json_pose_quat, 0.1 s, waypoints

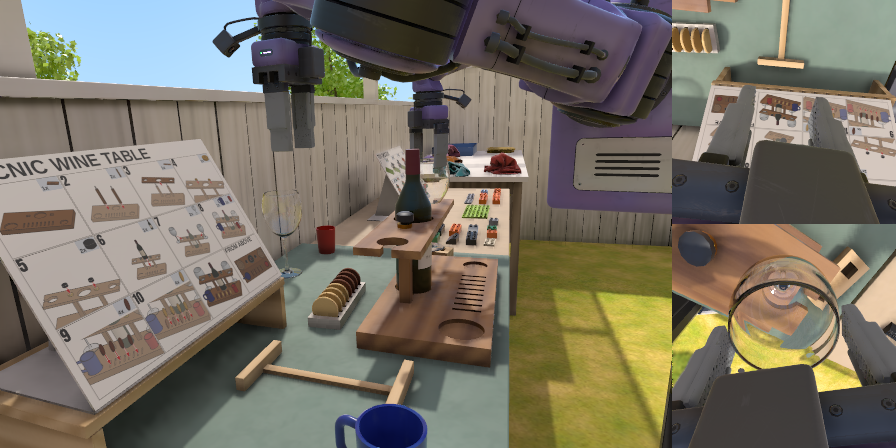R 425 -220 1043, 0 1 -100, 77 -64 0, 94. L 431 299 1124, 0 0 -100, -8 100 0, 48. Base. Camera 68 790 1153, 51 -83 -24, -86 -51 -5
{"right": {"position": [0.425, -0.220, 1.043], "rotation": [0.003, -0.905, -0.425, -0.002], "gripper": 0.094}, "left": {"position": [0.431, 0.299, 1.124], "rotation": [0.000, -0.040, 0.999, 0.001], "gripper": 0.048}, "base": [0.000, 0.000, 0.000]}

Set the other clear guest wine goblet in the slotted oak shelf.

{"right": {"position": [0.432, -0.228, 1.069], "rotation": [-0.001, -0.907, -0.421, 0.000]}, "left": {"position": [0.431, 0.300, 1.124]}}
